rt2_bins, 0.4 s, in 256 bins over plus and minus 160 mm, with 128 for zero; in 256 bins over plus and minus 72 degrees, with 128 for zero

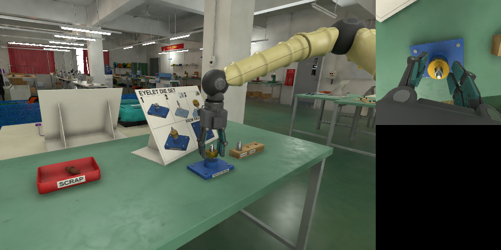R 731 -150 71, 0 0 -100, -66 -75 1, 54. Base. Camera 417 430 334, 56 -78 -26, -81 -59 3

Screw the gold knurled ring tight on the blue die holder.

0 128 127 128 128 128 182 132 128 128 128
